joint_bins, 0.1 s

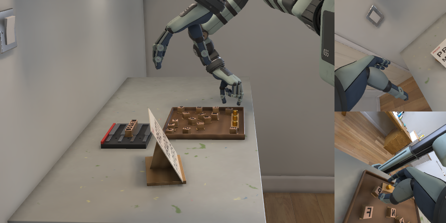R joints 128 58 8 86 69 -53 135, 285 -468 54, 1 1 -100, -78 63 0, 25, tips 12 13 104, 13 65 106, 5 37 63, -8 34 55. L joints 157 33 38 108 51 -14 -21, 520 212 329, 0 0 -100, -100 0 0, 81, tips 13 10 103, 18 -89 104, 3 -89 105, -11 -90 102. Torso joints 724. Base. Camera 642 1304 540, -8 -96 -28, -100 9 -4

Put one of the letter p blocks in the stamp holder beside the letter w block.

125 127 128 126 127 127 127 79 128 128 128 128 128 128 128 128 128 128 128 128 128 128 128 128 128 128 128 255 128 128 128 128 128 128 128 128 128 128 128 128 128 128 128 128
